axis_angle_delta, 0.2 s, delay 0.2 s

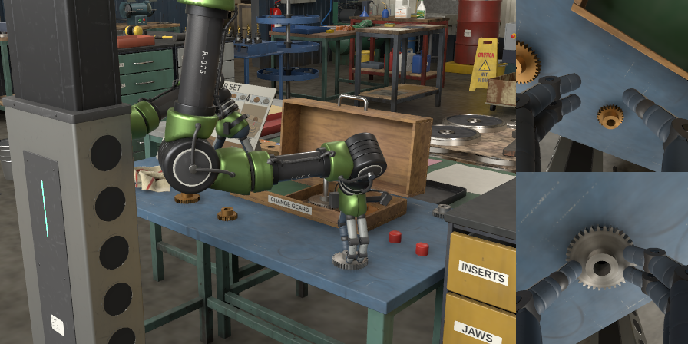R 348 -305 28, -1 -2 -100, -58 -82 2, 40, tips 0 -29 145, 12 29 146, -12 28 147. L 442 152 102, 0 1 -100, 39 -92 -1, 41, tips 0 29 146, 12 -29 146, -12 -28 147. Base. Camera -733 -1085 600, 69 67 -29, 69 -72 -1

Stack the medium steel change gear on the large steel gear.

right position: 0.0 0.0 -0.1; rotation: -0.48 0.87 0.13 0.2; gripper: 4.3; thumb: 0.0 -0.3 0.0; index: 0.0 0.0 0.0; middle: 0.0 0.0 0.0
left position: -5.4 11.1 -1.8; rotation: 0.12 0.04 0.99 4.2; gripper: 4.1; thumb: 0.0 0.0 0.0; index: 0.0 0.0 0.0; middle: 0.0 0.0 0.0
base: 0.0 0.0 0.0
